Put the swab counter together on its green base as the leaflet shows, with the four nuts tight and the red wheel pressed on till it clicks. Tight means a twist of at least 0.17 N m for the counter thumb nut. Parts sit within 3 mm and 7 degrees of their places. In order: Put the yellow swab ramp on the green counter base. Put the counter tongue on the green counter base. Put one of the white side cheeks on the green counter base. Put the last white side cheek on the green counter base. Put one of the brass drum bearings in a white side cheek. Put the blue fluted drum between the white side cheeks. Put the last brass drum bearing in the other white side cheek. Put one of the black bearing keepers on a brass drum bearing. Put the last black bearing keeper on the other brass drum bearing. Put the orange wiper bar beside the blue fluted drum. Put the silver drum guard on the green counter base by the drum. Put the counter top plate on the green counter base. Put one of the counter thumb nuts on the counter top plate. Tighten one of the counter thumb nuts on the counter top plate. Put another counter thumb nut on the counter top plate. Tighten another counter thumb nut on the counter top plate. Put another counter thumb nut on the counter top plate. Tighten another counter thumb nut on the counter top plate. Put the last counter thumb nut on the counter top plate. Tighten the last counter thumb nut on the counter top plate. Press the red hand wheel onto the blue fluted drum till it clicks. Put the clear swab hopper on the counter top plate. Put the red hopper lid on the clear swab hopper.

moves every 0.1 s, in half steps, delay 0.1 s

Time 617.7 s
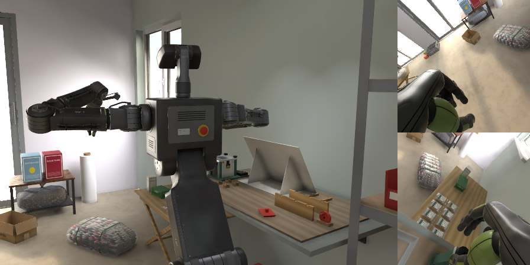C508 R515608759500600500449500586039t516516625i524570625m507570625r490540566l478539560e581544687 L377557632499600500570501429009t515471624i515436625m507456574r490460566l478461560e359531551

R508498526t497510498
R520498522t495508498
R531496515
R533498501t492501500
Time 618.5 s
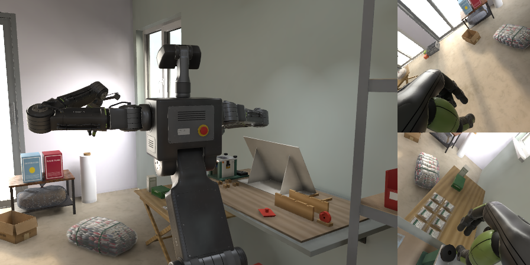C508 R520607763500600501449499586023t511533622i524570625m507570625r490540566l478539560e582544686 L378557632499600500570501429009t515471624i515436625m507456574r490460566l478461560e359531550

R492500474t504490502
R484498479t506493502
R478496486t506496501
R474496495t505500500
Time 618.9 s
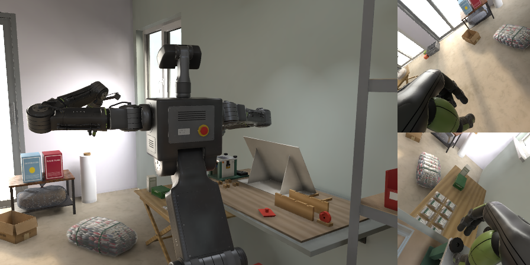C508 R520608758500600500449500586036t511519625i524570625m507570625r490540566l478539560e584544684 L378557632499600500570501429009t515471624i515436625m507456574r490460566l478461560e359531550

R479498505t504502500
R483498513t502504500
R487496519t501506499
R496496522t499507499
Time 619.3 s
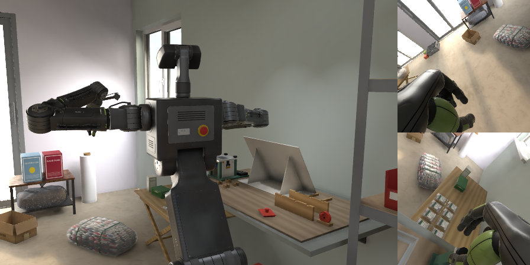C508 R515608759500600500449500586039t518517625i524570625m507570625r490540566l478539560e581545686 L377557632499600500570501429009t515471624i515436625m507456574r490460566l478461560e359531550

R508498524t497508499
R520500520e497494503
R529500513t492506499
R535500502t490502499
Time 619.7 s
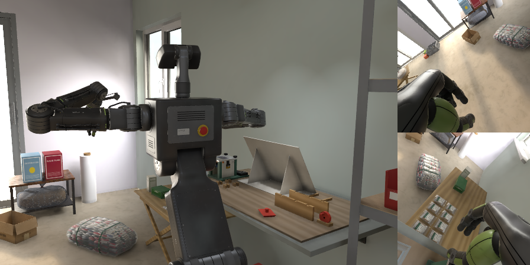C508 R514608763499600500449500586031t523525624i524570625m507570625r490540566l478539560e578545688 L377557632499600500570501429009t515471624i515436625m507456574r490460566l478461560e359531550

R534502489t490497500
R527502478t492493501
R516502472t495489502
R504502472t499487502
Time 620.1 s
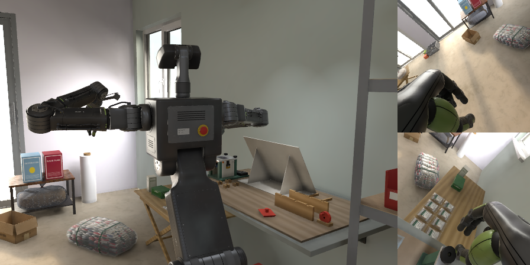C508 R520607763500600501449499586022t511533622i524570625m507570625r490540566l478539560e581544686 L377557632499600500570501429009t515471624i515436625m507456574r490460566l478461560e359531550

R492502474t502489502
R484500479t505494501
R479498486t506497501
R478498496t505500500
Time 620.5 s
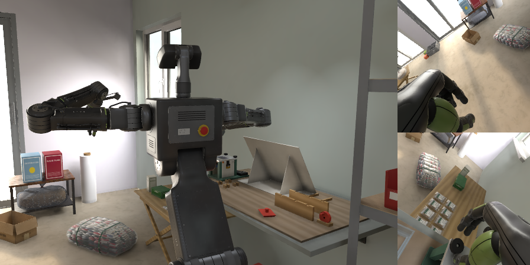C508 R519608758500600501449499586037t510519625i524570625m507570625r490540566l478539560e583544684 L378557632499600500570501429009t515471624i515436625m507456574r490460566l478461560e359531550

R481498506t504503500
R483498513t503505500
R487496519t502507499
R496496524t501510499
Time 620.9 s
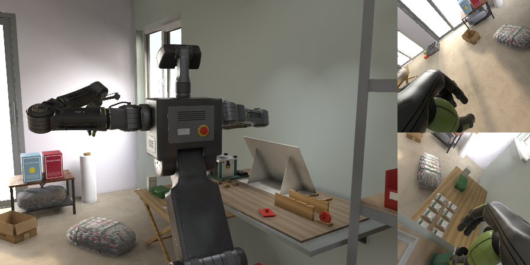C508 R515608759500600500449500586041t516515625i524570625m507570625r490540566l478539560e581545687 L377557632499600500570501429009t515471624i515436625m507456574r490460566l478461560e359531550

R506496525t498511499
R520498522t496510499
R531498513t493507499
R535498502t491503499
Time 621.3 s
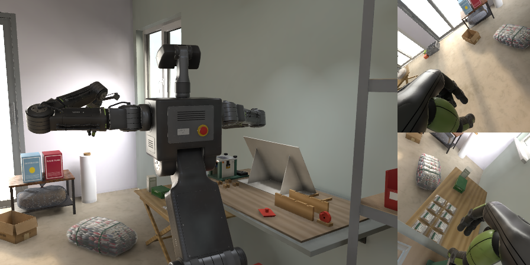C508 R514608763500600500449500586030t522526624i524570625m507570625r490540566l478539560e578545688 L377557632499600500570501429009t515471624i515436625m507456574r490460566l478461560e359531550

R532500488t492498500
R525502479t493493501
R516502474t496489502
R509502469t499486503
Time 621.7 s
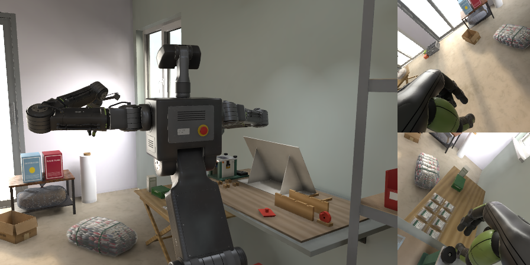C508 R520608763500600501449499586020t512535622i524570625m507570625r490540566l478539560e581545686 L377557632499600500570501429009t515471624i515436625m507456574r490460566l478461560e359531550

R502502460t502485503
R498500463t505487502
R499498480t505494501
Rt503502500
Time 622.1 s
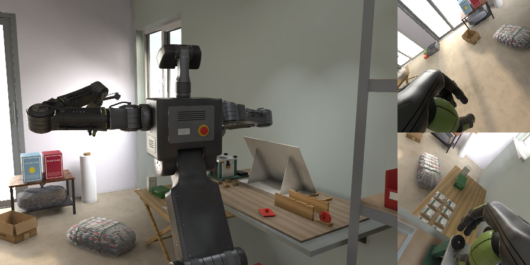C508 R521608756500600501449499586035t511520625i524570625m507570625r490540566l478539560e585544683 L378557632499600500570501429009t515471624i515436625m507456574r490460566l478461560e359531550

hold
Rt501505500
R494496500
R479496505t501503500
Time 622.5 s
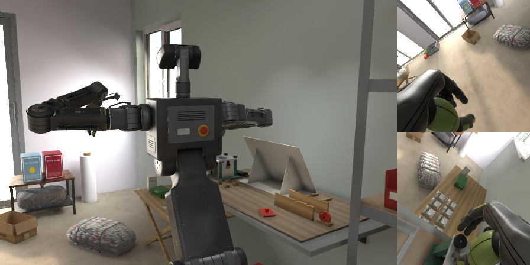C508 R520608756500600500449500586034t514521625i524570625m507570625r490540566l478539560e585544683 L377557632499600500570501429009t515471624i515436625m507456574r490460566l478461560e359531550

R471496511498500499500
R472498513t500500499e476498519
R477496517t501503499
R484496522t500506499
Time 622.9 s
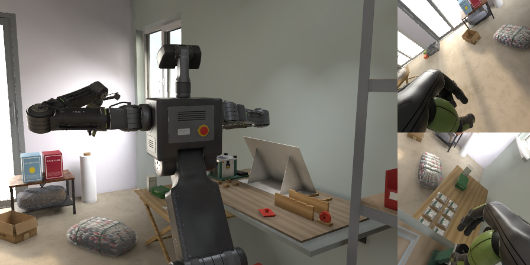C508 R516608758500600499449501586037t515519625i524570625m507570625r490540566l478539560e581544686 L377557632499600500570501429009t515471624i515436625m507456574r490460566l478461560e359531550

R495496526t500508499
R509496529502500501500t498508499
R521496525t496507499
R531498513
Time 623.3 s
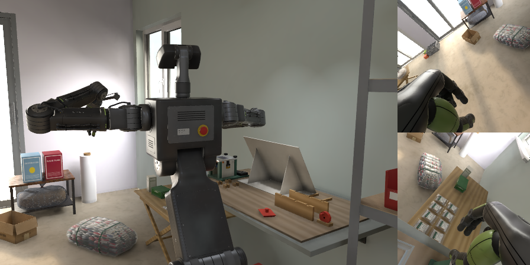C508 R513608763500600499449501586031t519524624i524570625m507570625r490540566l478539560e577545689 L377557632499600500570501429009t515471624i515436625m507456574r490460566l478461560e359531550

R534500500t496500500
R528500487t497497500
R521498478t498494501
R512498472t500492501
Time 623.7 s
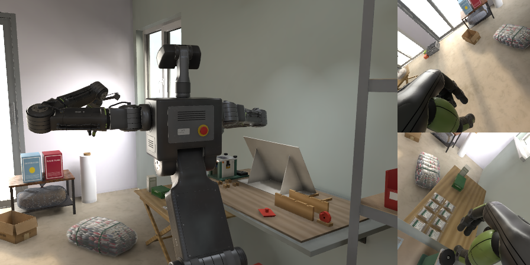C508 R519608764500600500449500586024t513531623i524570625m507570625r490540566l478539560e580545687 L377557632499600500570501429009t515471624i515436625m507456574r490460566l478461560e359531550

R502500471t501490502
R491500471t503489502
R482500474t505491502
R474498484t506495501
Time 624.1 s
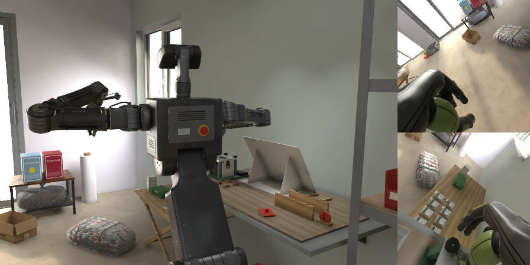C508 R521608759500600500449500586032t510523624i524570625m507570625r490540566l478539560e583544684 L378557632499600500570501429009t515471624i515436625m507456574r490460566l478461560e359531550

R472496496t504499500
R475496506t503502500
R482498515t500504500
R489498519t499505500
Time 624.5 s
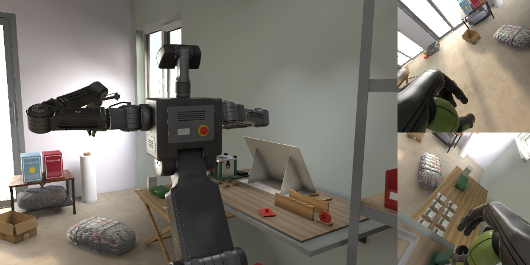C508 R515608758500600499449501586037t517518625i524570625m507570625r490540566l478539560e581545686 L377557632499600500570501429009t515471624i515436625m507456574r490460566l478461560e359531550

R498496525t498506499
R508496526t497506499
R520498522t495506499
R531500513t493504499
